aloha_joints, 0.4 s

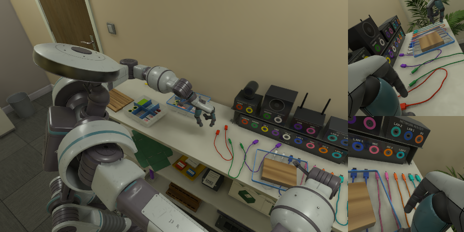R joints 91 66 -67 84 70 -49 28, 835 -506 75, 2 14 -99, 100 -9 1, 19, tips 21 30 153, 23 86 155, 8 54 93. L joints 96 51 -77 125 53 -57 44, 644 39 117, 3 -14 -99, -81 58 -11, 20, tips 22 -30 153, 23 -86 155, 9 -54 93. Torso joints 431. Base. Camera 119 -690 943, 31 69 -65, 89 -44 -5
[1.681, 0.891, -1.348, 2.173, 0.919, -0.991, 0.771, 0.16, 0.022, -0.030, 0.153, 0.023, -0.086, 0.155, 0.009, -0.054, 0.093, 1.583, 1.153, -1.171, 1.469, 1.230, -0.860, 0.480, 0.16, 0.021, 0.030, 0.153, 0.023, 0.086, 0.155, 0.008, 0.054, 0.093, 0.431, 0.000, 0.000, 0.000]

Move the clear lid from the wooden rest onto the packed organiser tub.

[1.693, 0.600, -1.350, 1.949, 0.767, -1.175, 1.031, 0.17, 0.021, -0.030, 0.153, 0.023, -0.086, 0.154, 0.009, -0.054, 0.093, 1.583, 1.155, -1.170, 1.470, 1.232, -0.860, 0.479, 0.16, 0.021, 0.031, 0.153, 0.022, 0.086, 0.154, 0.008, 0.054, 0.093, 0.430, 0.000, 0.000, 0.000]
